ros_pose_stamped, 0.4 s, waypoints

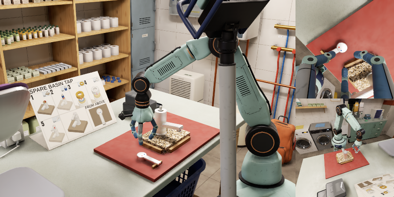R 318 316 115, 1 -1 -100, 78 -63 1, 54, tips 0 -35 146, 30 18 147, -30 18 146. Base. Camera -744 886 773, 81 -45 -37, -48 -87 1
pose: {position: {x: 0.3179, y: 0.3157, z: 0.1153}, orientation: {x: 0.903, y: 0.430, z: 0.000, w: 0.007}}
gripper: {position: 0.0537}
thumb: {thumb_x: 0.0000, thumb_y: -0.0350, thumb_z: 0.1463}
index: {index_x: 0.0298, index_y: 0.0176, index_z: 0.1467}
middle: {middle_x: -0.0303, middle_y: 0.0175, middle_z: 0.1465}
base: {forward: 0.0000, left: 0.0000, turn_left: 0.000}

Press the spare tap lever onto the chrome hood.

pose: {position: {x: 0.3107, y: 0.3250, z: 0.0791}, orientation: {x: 0.901, y: 0.434, z: 0.000, w: 0.006}}
gripper: {position: 0.0538}
thumb: {thumb_x: 0.0000, thumb_y: -0.0352, thumb_z: 0.1464}
index: {index_x: 0.0293, index_y: 0.0168, index_z: 0.1468}
middle: {middle_x: -0.0309, middle_y: 0.0179, middle_z: 0.1465}
